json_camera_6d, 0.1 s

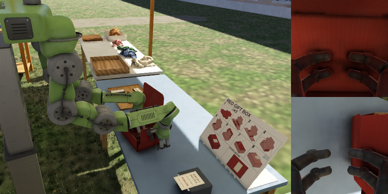R 62 246 1224, -19 72 67, -46 -67 59, 29, tips 18 -22 130, 18 23 130, -18 22 130, -18 -23 131. L -50 232 1435, -3 89 45, -51 -40 76, 29, tips 18 23 130, 18 -22 130, -18 -22 131, -18 23 131. Base. Camera 848, 3 -89 -45
{"right": {"position": [0.062, 0.246, 1.224], "rotation": [-0.869, 0.197, -0.453, -0.458, -0.667, 0.588], "gripper": 0.029, "thumb": [0.018, -0.022, 0.130], "index": [0.018, 0.023, 0.130], "middle": [-0.018, 0.022, 0.130], "ring": [-0.018, -0.023, 0.131]}, "left": {"position": [-0.050, 0.232, 1.435], "rotation": [-0.862, 0.208, -0.462, -0.506, -0.400, 0.764], "gripper": 0.029, "thumb": [0.018, 0.023, 0.130], "index": [0.018, -0.022, 0.130], "middle": [-0.018, -0.022, 0.131], "ring": [-0.018, 0.023, 0.131]}, "base": [0.000, 0.000, 0.000]}

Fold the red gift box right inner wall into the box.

{"right": {"position": [0.041, 0.224, 1.256], "rotation": [-0.868, 0.191, -0.458, -0.454, -0.678, 0.578], "gripper": 0.029, "thumb": [0.018, -0.022, 0.130], "index": [0.018, 0.023, 0.130], "middle": [-0.018, 0.023, 0.131], "ring": [-0.018, -0.023, 0.131]}, "left": {"position": [-0.053, 0.239, 1.439], "rotation": [-0.861, 0.208, -0.464, -0.507, -0.407, 0.760], "gripper": 0.038, "thumb": [0.018, 0.024, 0.131], "index": [0.018, -0.031, 0.136], "middle": [-0.018, -0.023, 0.132], "ring": [-0.018, 0.023, 0.131]}, "base": [0.000, 0.000, 0.000]}
